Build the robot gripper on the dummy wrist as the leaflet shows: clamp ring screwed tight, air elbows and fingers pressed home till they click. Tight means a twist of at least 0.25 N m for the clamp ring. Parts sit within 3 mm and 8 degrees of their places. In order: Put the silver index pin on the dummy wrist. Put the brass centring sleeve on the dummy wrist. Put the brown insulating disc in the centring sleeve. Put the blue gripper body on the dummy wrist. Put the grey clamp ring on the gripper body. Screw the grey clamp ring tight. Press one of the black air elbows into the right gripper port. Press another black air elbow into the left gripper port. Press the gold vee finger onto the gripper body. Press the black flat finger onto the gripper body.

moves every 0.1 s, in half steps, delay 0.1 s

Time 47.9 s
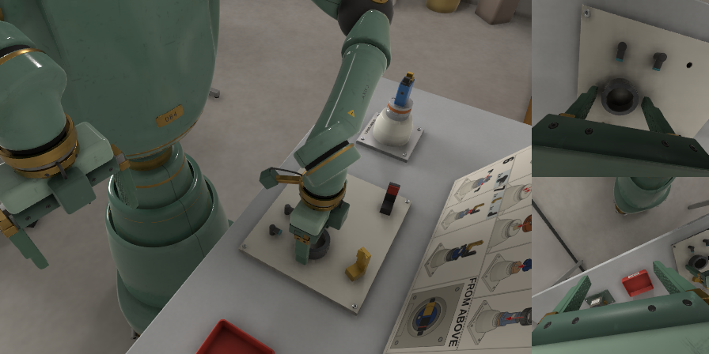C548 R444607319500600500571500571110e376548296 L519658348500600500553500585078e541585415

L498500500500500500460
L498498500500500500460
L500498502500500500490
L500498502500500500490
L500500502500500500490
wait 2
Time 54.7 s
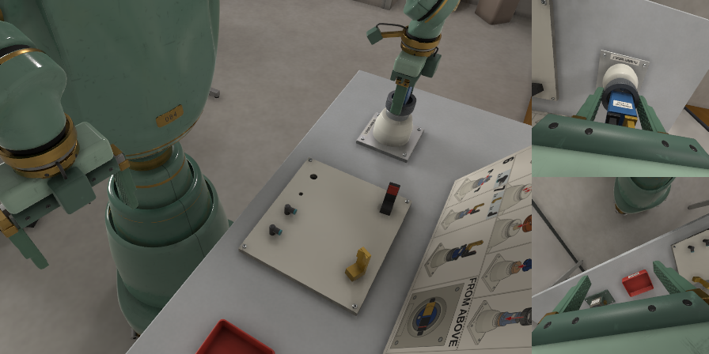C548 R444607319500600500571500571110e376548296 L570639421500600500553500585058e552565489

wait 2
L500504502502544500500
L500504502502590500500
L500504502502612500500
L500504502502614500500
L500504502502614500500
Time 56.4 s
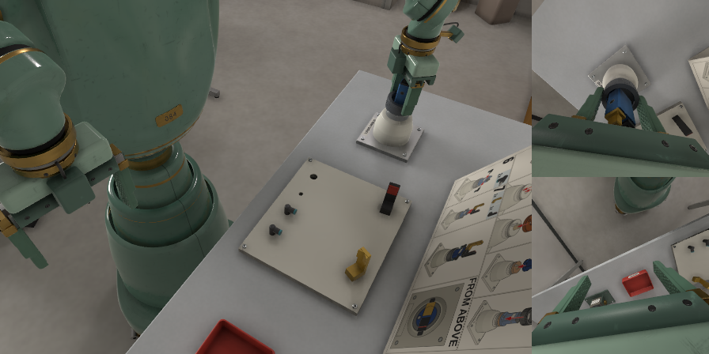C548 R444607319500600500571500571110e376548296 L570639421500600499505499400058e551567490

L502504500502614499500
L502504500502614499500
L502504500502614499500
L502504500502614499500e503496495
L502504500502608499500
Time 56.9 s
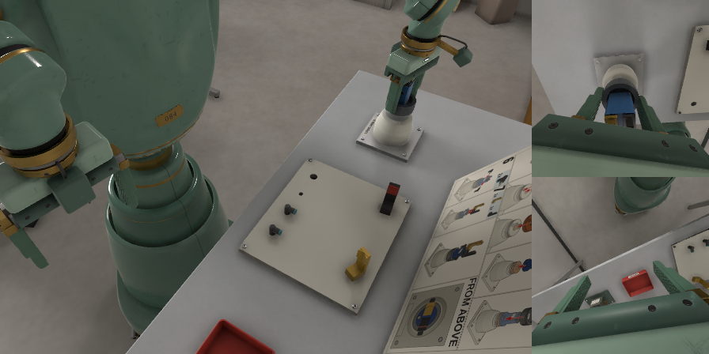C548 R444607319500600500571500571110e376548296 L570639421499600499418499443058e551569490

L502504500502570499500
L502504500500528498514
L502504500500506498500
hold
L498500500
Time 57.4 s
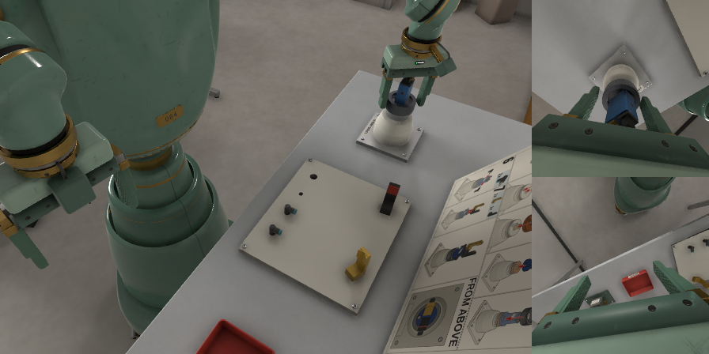C548 R444607319500600500571500571110e376548296 L571640421499600500400499491072e551568490

L498498500500492500500
L498500500500456500500
L500500500500418500500
L500500500500396498500
L500498500500392498500
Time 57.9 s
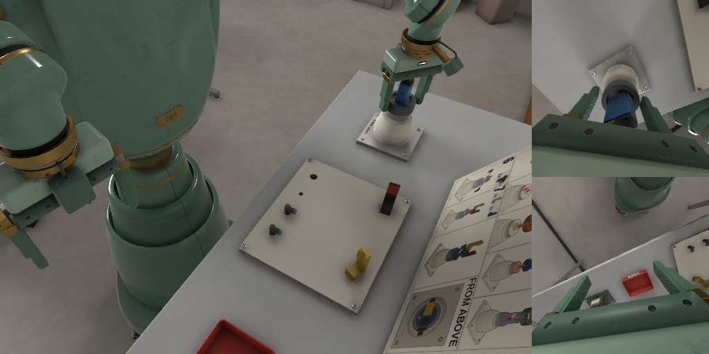C548 R444607319500600500571500571110e376548296 L570640421499600500407499462072e551568490

L500498500498390500500
L500498500498390500500
L500500502500390500500
L498500501500392500500
L498500500500392500500
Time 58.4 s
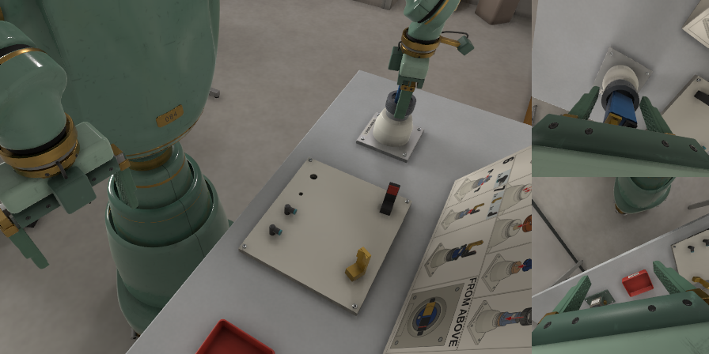C548 R444607319500600500571500571110e376548296 L570640421500600500480500402072e551568490

L500498500500392498500
L500498500500390498500
L500500502500390500500
L500500502498392500500e503488497
L500500500498392500500
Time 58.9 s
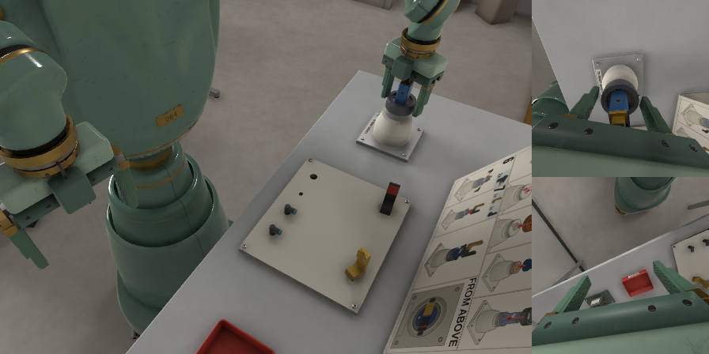C548 R444607319500600500571500571110e376548296 L570640421500600500570500429072e551568489

L498498500498390500500
L498500501500390500500
L500498500500392500500
L500498500500392500500
L500498500500390500500
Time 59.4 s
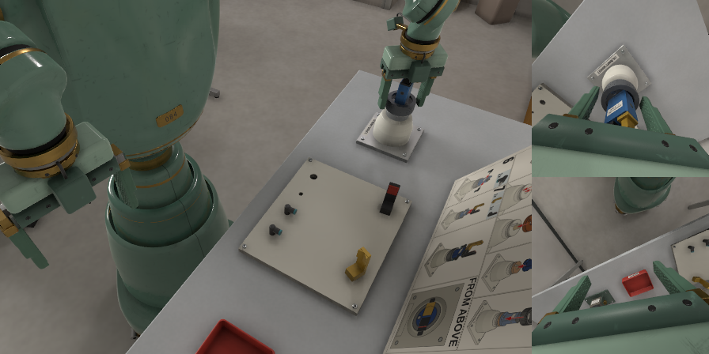C548 R444607319500600500571500571110e376548296 L570640421500600500598500519072e552566489

L500500500498390500500
L500500500498392500500
L498500501500392500500
L498500500500392500500
L498500500500390500500
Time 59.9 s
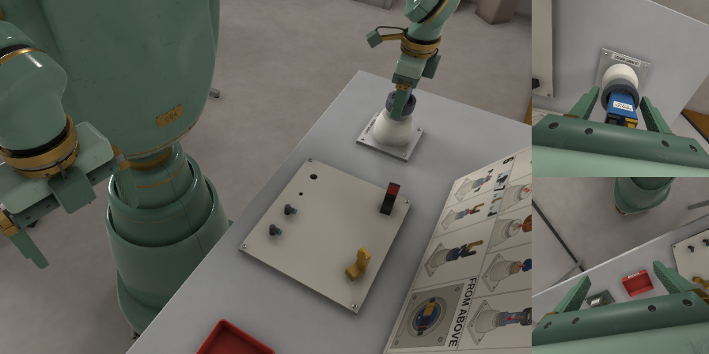C548 R444607319500600500571500571110e376548296 L570640421500600500539500592072e552566489

L500498500498390500500
L500498502498398500500
L500500502500436500500
L500500500500474500500
hold
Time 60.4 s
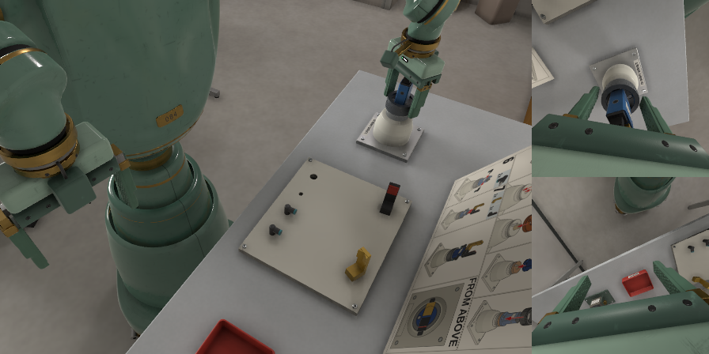C548 R444607319500600500571500571110e376548296 L570640421500600500455500589072e552566489

hold
L498498501500502500460
L498498501500502500460
L500500500500500500460
L500500500500500500490
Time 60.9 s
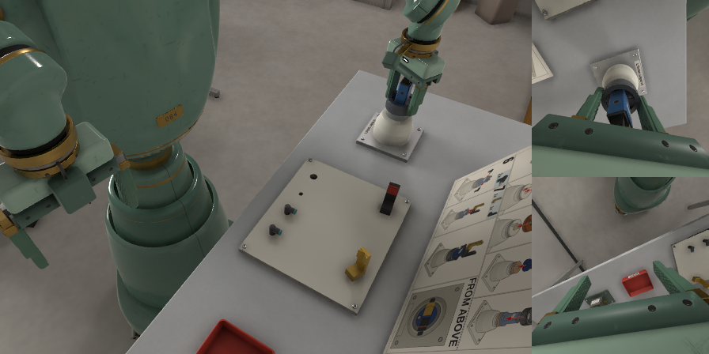C548 R444607319500600500571500571110e376548296 L570640421500600500454500589058e552566489

L500500500500500500490
L500500500500500500490
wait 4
L500500500500544500500e500496500
L500500500500588500500
L500500500500608500500
L500500500500608500500
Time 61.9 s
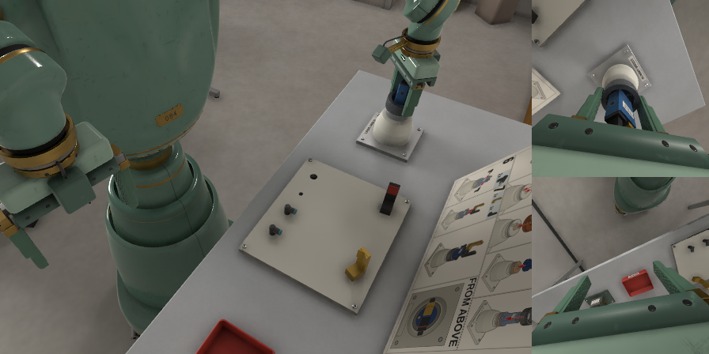C548 R444607319500600500571500571110e376548296 L570640421500600500491500600058e552565489

L500500500500608500500
L500500500502610500500
L500500500502610500500
L500500500502610500500
L500500500502608500500e502496499
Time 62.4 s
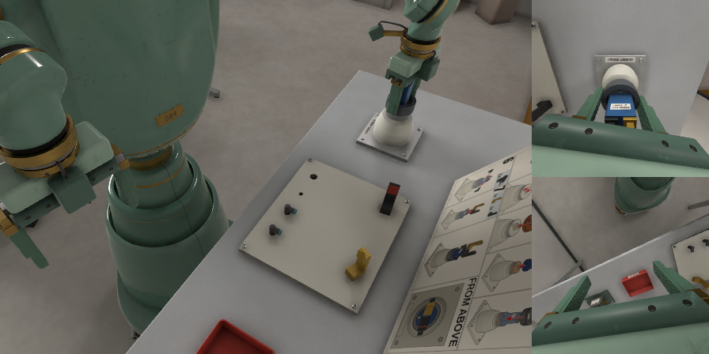C548 R444607319500600500570500571110e376548296 L570640421500600499578501563058e551566489

L500500502502608500500
L500500502502610500500
L500500500502610500500
L500500500500610500500
L500500500500610500500
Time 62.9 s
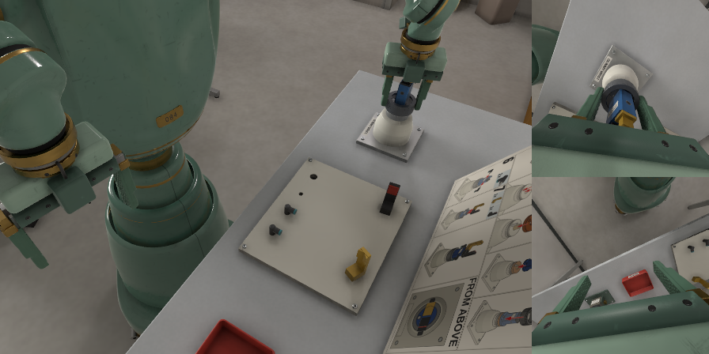C548 R444607319500600500571500571110e376548296 L570640421500600500595500470058e551567489

L502500500502608500500
L502500500502608500500
L502500500502608500500
L502500500502610500500
L502500500502610500500
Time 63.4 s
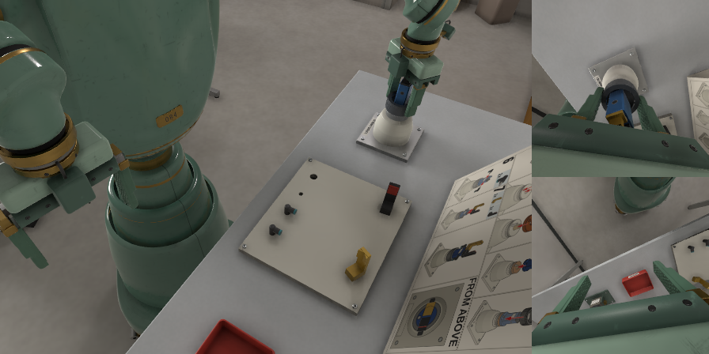C548 R444607319500600500571500571110e376548296 L570640421500600499528500404058e551568490

L502500500502610500500
L502500500502608499500e500498500
L502500500502608499500
L502500500502610499500
L502500500502610499500
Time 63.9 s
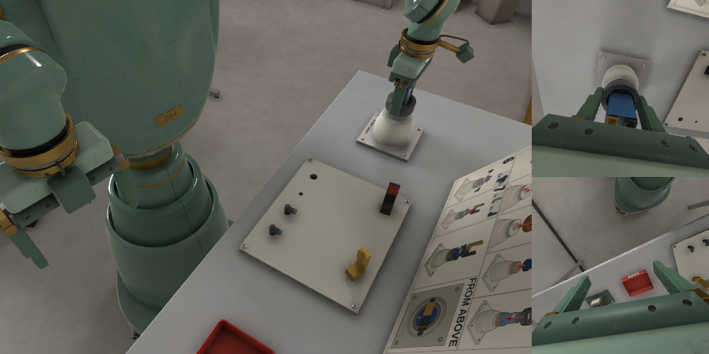C548 R444607319500600500570500571110e376548296 L570640421499600499436499423058e551568490

L502500500502610499500
L502500500502602499500
L502500500500566498500
L502500500500526498515
L502498500500504498514
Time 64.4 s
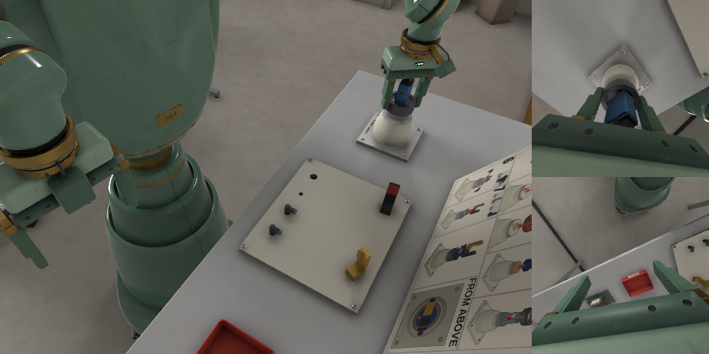C548 R444607319500600500571500571110e376548296 L570640421499600500400499492064e551569490

hold
hold
L498500500500492500500
L498500500500456500500
L500500500500416500500
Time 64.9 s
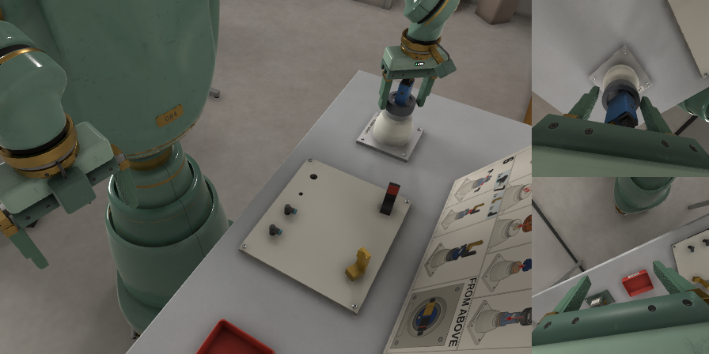C548 R444607319500600500571500571110e376548296 L570640421500600500401500487072e551569490

L500500502500394500500
L500500502498392500500e502490500
L500498500499392498500
L500498500500390498500
L498498500500390500500
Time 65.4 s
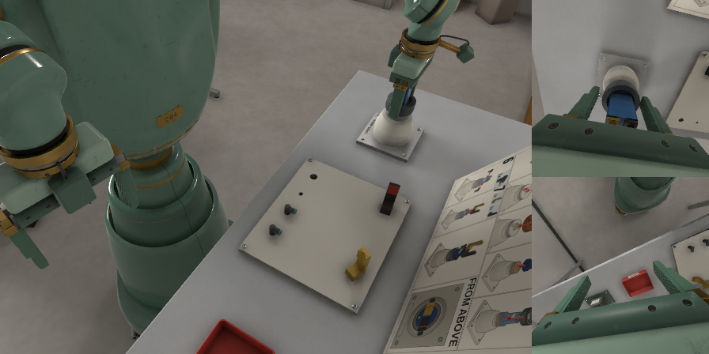C548 R444607319500600500571500571110e376548296 L571640421500600500452500412072e551568490

L498500500500392500500
L498500501500392500500
L500500502500390500500
L500498500498390500500
L500498500498392500500
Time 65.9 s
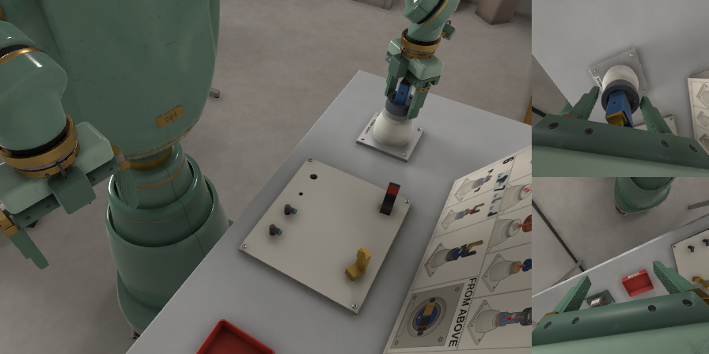C548 R444607319500600500571500571110e376548296 L570640421500600500547500411072e551568489

L500500500500392500500
L500500500500390500500e503492497
L498500500500390500500
L498498500500392500500
L498500501500392500500
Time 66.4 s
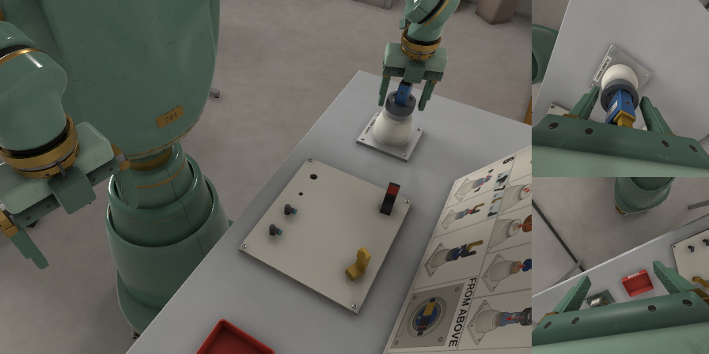C548 R444607319500600500571500571110e376548296 L570640421500600500599500490072e552566489

L500500502500392500500
L500498502500390500500
L500498500498390500500
L500498500498392500500
L500500500500392500500
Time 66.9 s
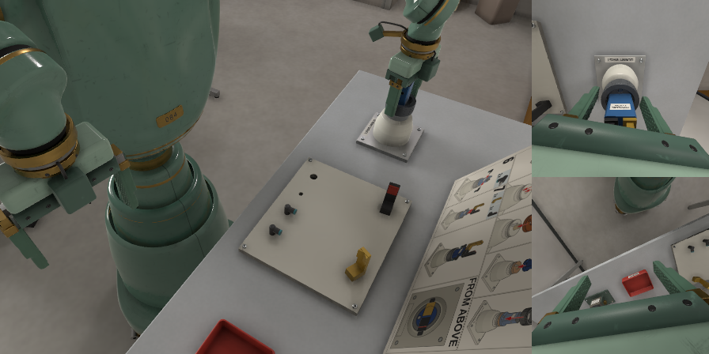C548 R444607319500600500571500571110e376548296 L570640421500600500564500577072e552566489

L500500500500390500500
L498500500500390500500e503490497
L498498500500392500500
L500498500498400500500
L500500502500434500500
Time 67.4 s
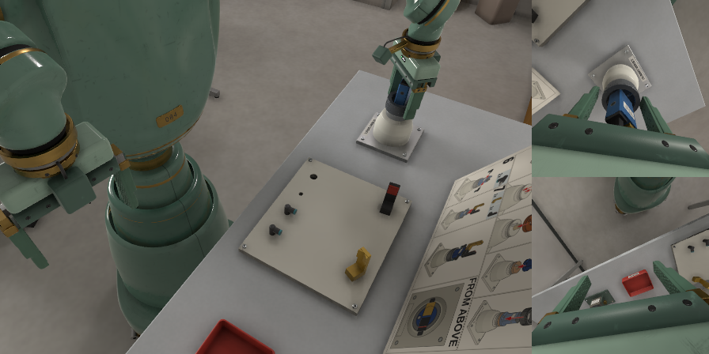C548 R444607319500600500571500571110e376548296 L570640421499600500472500596072e552565489

hold
hold
hold
L500498500500500498460
L500498500500500498460
L498500500500500500460
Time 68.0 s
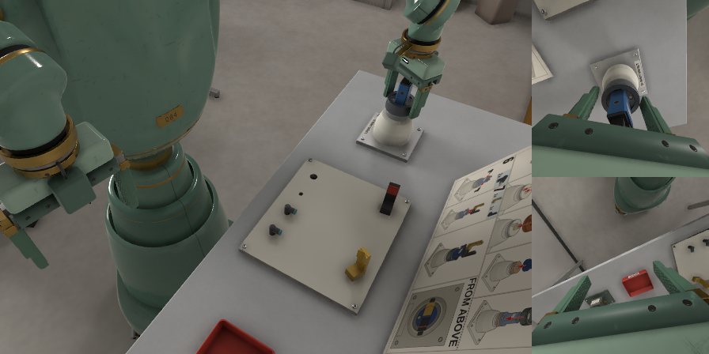C548 R444607319500600500571500571110e376548296 L570640421500600500454500589060e552565489

L498500500500500500490
L498500500500500500490
L498500500500500500490
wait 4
L498500500500544500500
L498500500500588500500
L498500500500608502500
L498500500500610502500
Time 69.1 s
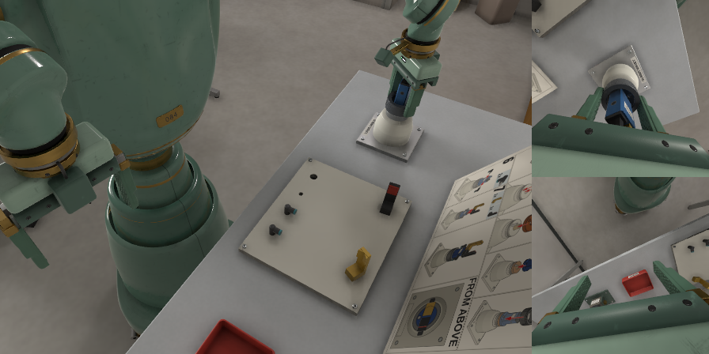C548 R444607319500600500571500571110e376548296 L570640421500600500481500598058e552565489

L498500500500610502500
L500500500502610500500
L500500502502610500500
L500500502502610500500
L500500502502608500500
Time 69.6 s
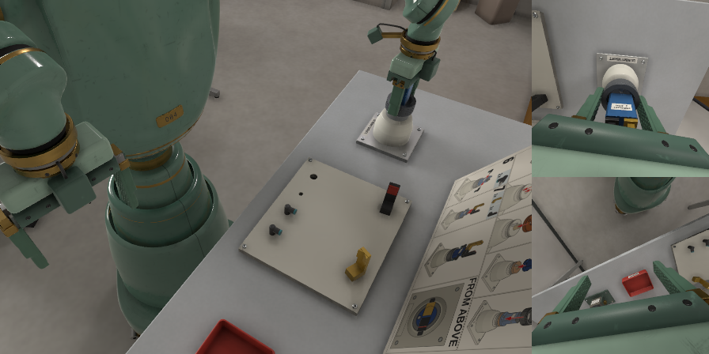C548 R444607319500600500571500571110e376548296 L570640421500600499572500570058e551566489

L500500502502608500500
L500500502502610500500e500498498
L500500502502610500500
L500500502502610500500
L501500502502608499500
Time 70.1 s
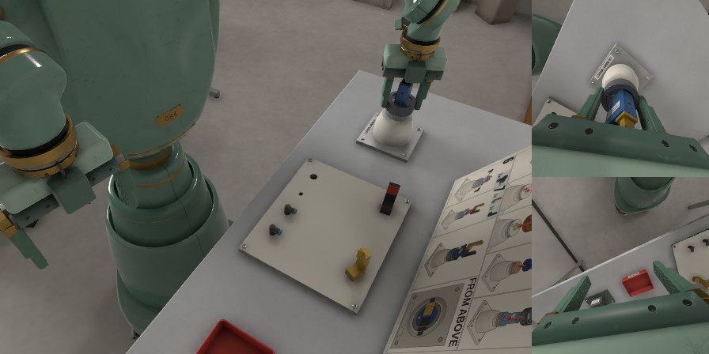C548 R444607319500600500571500571110e376548296 L570640421500600499598500479058e551567489

L501500502502608499500
L501500502502610499500
L501500502502610500500
L502500500502610500500
L502500500502608499500
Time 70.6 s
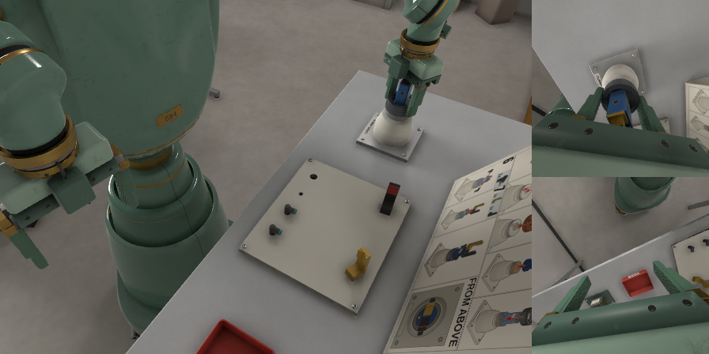C548 R444607319500600500571500571110e376548296 L570640421500600499537499407058e551568490

L502500500502608499500
L502500500502610499500e503496497
L502500500502610499500
L502500500502610499500
L502500500502608499500
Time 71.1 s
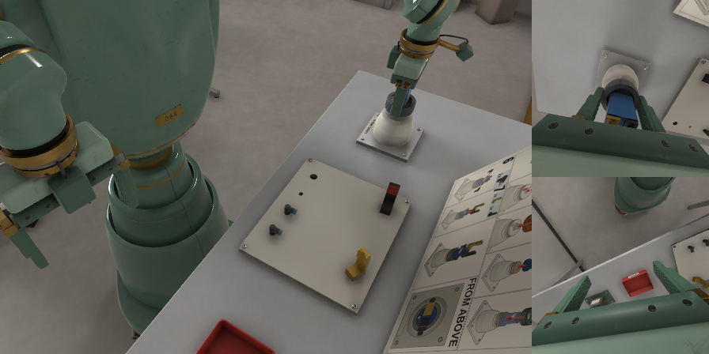C548 R444607319500600500571500571110e376548296 L570640421499600499443499418058e551568490

L502500500502608499500
L502500500502602499500
L502500500502566499500
L502498500500526498515
L500498500500504498514
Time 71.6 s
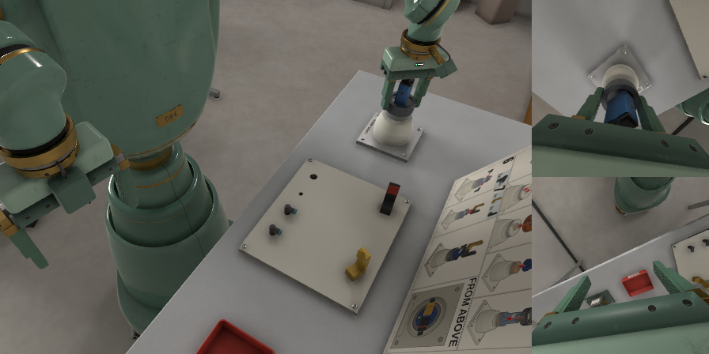C548 R444607319500600500571500571110e376548296 L570640421499600500401499490058e551569490

L500500500
hold
L500500500500492500500
L500498500500456500500
L500498500500416500500
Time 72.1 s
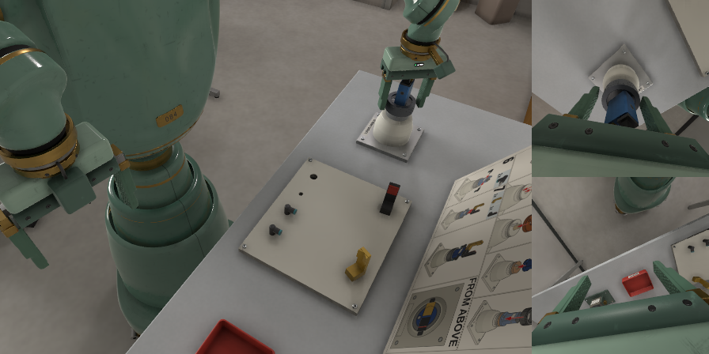C548 R444607319500600500571500571110e376548296 L570640421500600500401500490072e551569490

L498500500500396498500
L498500500499392498500
L500498500498392500500
L500498502500390500500
L500500502500390500500e503492497
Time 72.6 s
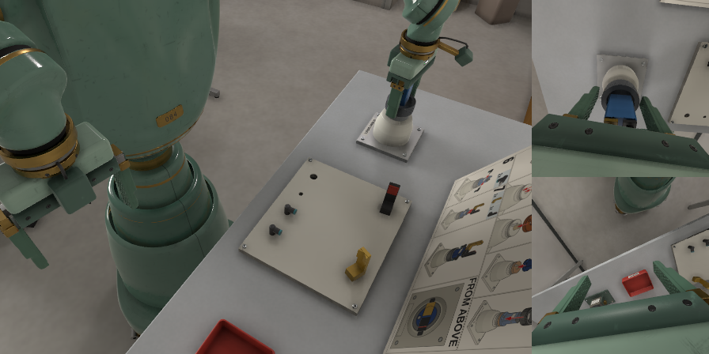C548 R444607319500600500571500571110e376548296 L570640421500600500443500418072e551569490

L500500500500392500500
L500498500500392500500
L498500500500392500500
L498500500500390498500
L500498500500390498500
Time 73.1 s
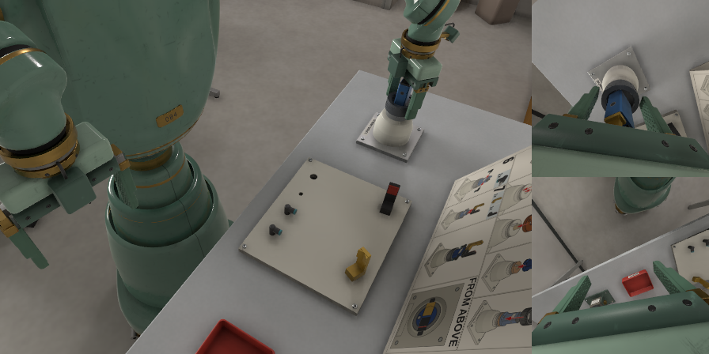C548 R444607319500600500571500571110e376548296 L570640421499600500537500407072e551568489

L500498500498392500500
L500500502498392500500
L500500502500392500500
L500498500500390500500
L500498500498390500500e503488497
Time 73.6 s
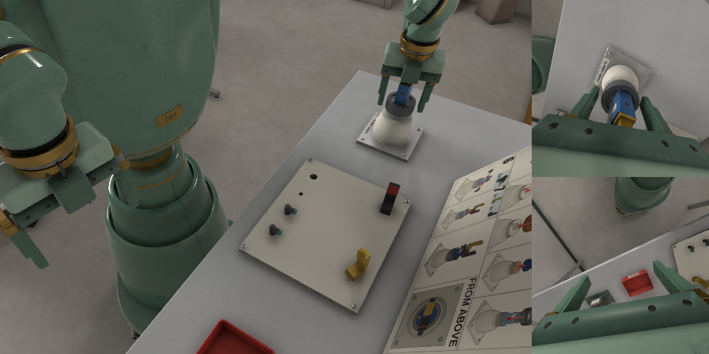C548 R444607319500600500571500571110e376548296 L570640421500600500598500479072e551567489

L498500500498392500500
L500498500500392500500
L498500500500392500500
L500500500500390500500
L500500502498390500500
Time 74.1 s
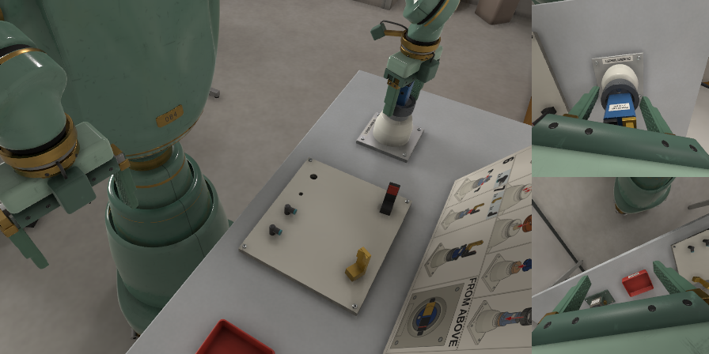C548 R444607319500600500571500571110e376548296 L570640421500600500572500570072e552566489

L500498502498392500500
L498498500500392500500
L498498500500392500500
L500500500500398500500
L500500502500434500500
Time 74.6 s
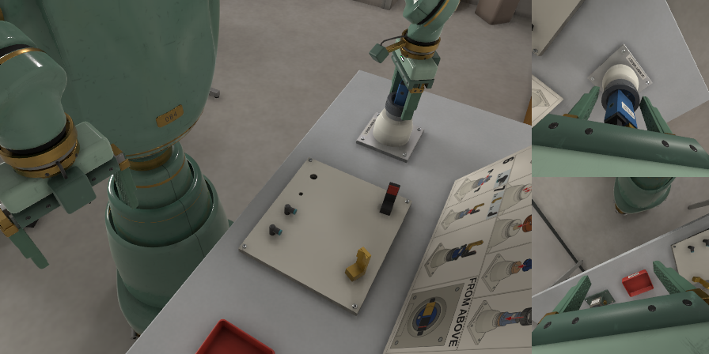C548 R444607319500600500571500571110e376548296 L570640421500600500482500598072e552566489

L500500500500474500500
hold
hold
L498498501500502500460
L498498501500500500460
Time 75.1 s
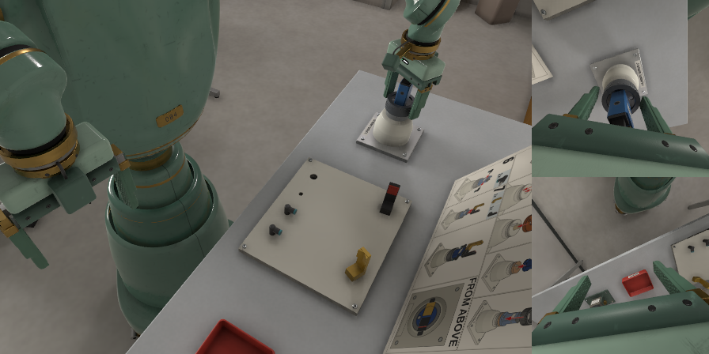C548 R444607319500600500571500571110e376548296 L570640421500600500454500589072e552566489

L500498500500500500460
L500498500498500500490
L500498500498500500490
L500498500500500500490
hold
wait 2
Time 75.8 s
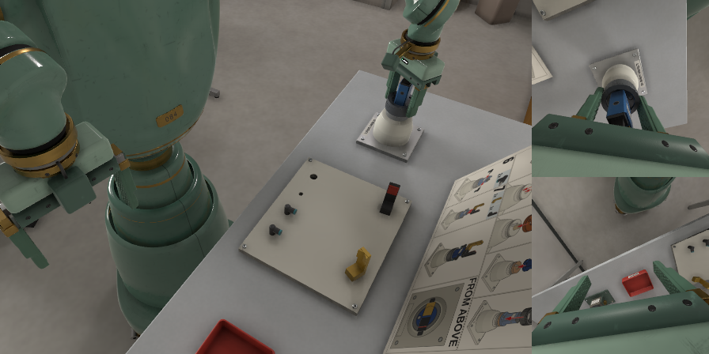C548 R444607319500600500571500571110e376548296 L570640421500600500454500589058e552566489

hold
L500498500500544500500
L500498500500588500500
L500498500500608500500
L500498500500608500500
L500498500500608500500e500496500
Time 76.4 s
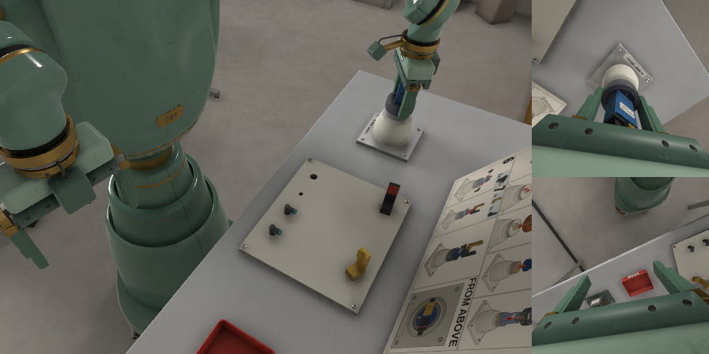C548 R444607319500600500571500571110e376548296 L570640421500600500512500599058e552566489

L500498500500610500500
L500498500500610500500
L500498500502608500500
L500498500502608500500
L500498500502610500500
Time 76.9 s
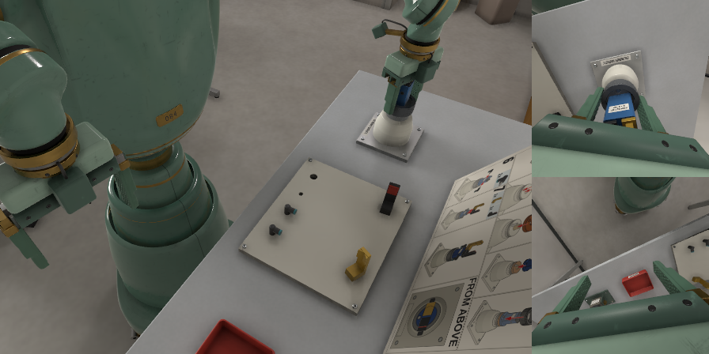C548 R444607319500600500571500571110e376548296 L570640421500600500589500546058e551566489

L500498500502610500500
L500498500502608500500
L500498500502608500500
L500498500502610500500
L500498500502610500500
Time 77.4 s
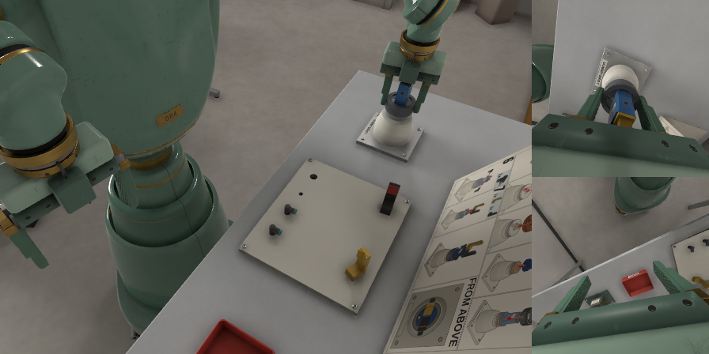C548 R444607319500600500571500571110e376548296 L570641421500600500587500451058e551567489

L500498500502608500500e502494499
L502498500502608500500
L502498500502610500500
L502498500502610500500
L502498500502608500500
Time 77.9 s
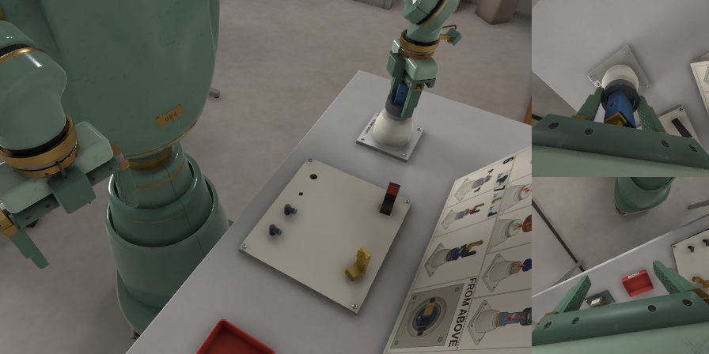C548 R444607319500600500571500571110e376548296 L570641421500600499508499400058e551567490

L502498500502608499500
L502498500502604499500
L502498500502576499500
L502498500502544499500
L502498500502528499500
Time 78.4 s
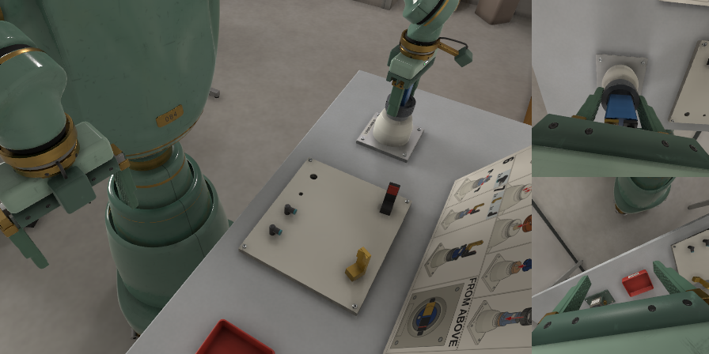C548 R444607319500600500571500571110e376548296 L570641421499600499432499426058e551568490

L502498500502524499500
L502498500502524499500
L502498500502524499500
L502498500502524499500
L502498500502524499500
